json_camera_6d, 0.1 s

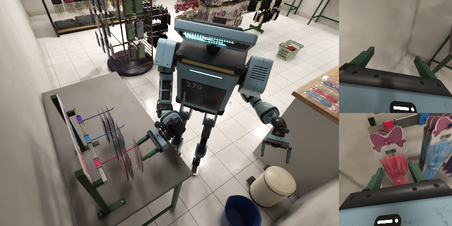R -136 179 831, -82 54 -18, -55 -65 53, 69. L 573 242 976, -37 83 -41, -90 -21 39, 110. Base. Camera 996, 5 -67 -74
{"right": {"position": [-0.136, 0.179, 0.831], "rotation": [-0.171, -0.531, -0.830, -0.545, -0.651, 0.528], "gripper": 0.069}, "left": {"position": [0.573, 0.242, 0.976], "rotation": [-0.238, -0.509, -0.827, -0.899, -0.208, 0.386], "gripper": 0.110}, "base": [0.000, 0.000, 0.000]}

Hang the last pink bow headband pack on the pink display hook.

{"right": {"position": [-0.141, 0.183, 0.831], "rotation": [-0.171, -0.530, -0.831, -0.546, -0.651, 0.527], "gripper": 0.067}, "left": {"position": [0.573, 0.242, 0.976], "rotation": [-0.238, -0.509, -0.827, -0.899, -0.208, 0.386], "gripper": 0.110}, "base": [0.000, 0.000, 0.000]}
